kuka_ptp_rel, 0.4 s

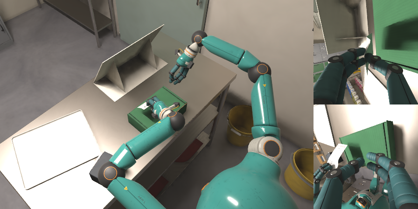R joints 139 79 -100 68 142 -81 118, 611 -264 187, 11 56 -82, -17 -80 -57, 3, tips 0 -11 145, 12 10 146, -12 9 146. L joints 126 40 -67 110 47 -88 81, 575 -79 193, 82 -24 -53, -51 14 -85, 0, tips 0 6 145, 12 -8 146, -12 -5 146. Torso joints 360. Base. Camera 30 428 1158, 43 -43 -79, -71 -71 0

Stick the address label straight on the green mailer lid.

R: PTP_REL {A1 -1.71, A2 -3.84, A3 0.63, A4 -7.34, A5 0.03, A6 -1.98, A7 -2.47}
R: GRIP(2.9)
L: PTP_REL {A1 5.51, A2 -19.02, A3 -2.63, A4 -22.10, A5 -2.94, A6 -9.34, A7 7.00}
